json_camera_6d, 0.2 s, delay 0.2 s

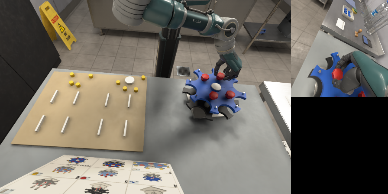R 344 -100 651, -12 56 82, 92 36 -12, 27, tips 16 24 124, 24 66 125, 6 66 125, -10 42 56, -22 42 51. Base. Camera 611, 4 -59 -81
{"arm": {"position": [0.344, -0.100, 0.651], "rotation": [0.364, -0.745, 0.559, 0.924, 0.365, -0.116], "gripper": 0.027, "thumb": [0.016, 0.024, 0.124], "index": [0.024, 0.066, 0.125], "middle": [0.006, 0.066, 0.125], "ring": [-0.010, 0.042, 0.056], "little": [-0.022, 0.042, 0.051]}, "base": [0.000, 0.000, 0.000]}

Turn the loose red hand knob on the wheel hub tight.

{"arm": {"position": [0.343, -0.097, 0.650], "rotation": [0.939, -0.254, 0.232, 0.338, 0.813, -0.475], "gripper": 0.012, "thumb": [0.016, 0.046, 0.118], "index": [0.022, 0.055, 0.122], "middle": [0.006, 0.056, 0.121], "ring": [-0.010, 0.043, 0.056], "little": [-0.021, 0.042, 0.050]}, "base": [0.000, 0.000, 0.000]}
